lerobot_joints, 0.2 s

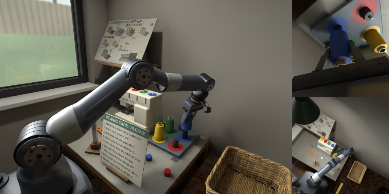R joints 23 63 32 18 87 -99, 672 -185 134, 8 29 -95, -97 26 -1, 50. Torso joints 421. Base. Camera -62 -491 520, 73 59 -33, 64 -77 4
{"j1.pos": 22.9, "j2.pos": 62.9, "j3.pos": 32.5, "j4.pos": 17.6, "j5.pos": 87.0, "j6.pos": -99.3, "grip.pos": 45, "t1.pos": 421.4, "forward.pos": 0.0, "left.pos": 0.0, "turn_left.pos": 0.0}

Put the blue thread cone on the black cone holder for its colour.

{"j1.pos": 22.8, "j2.pos": 62.6, "j3.pos": 32.9, "j4.pos": 17.6, "j5.pos": 86.7, "j6.pos": -99.3, "grip.pos": 40, "t1.pos": 421.4, "forward.pos": 0.0, "left.pos": 0.0, "turn_left.pos": 0.0}
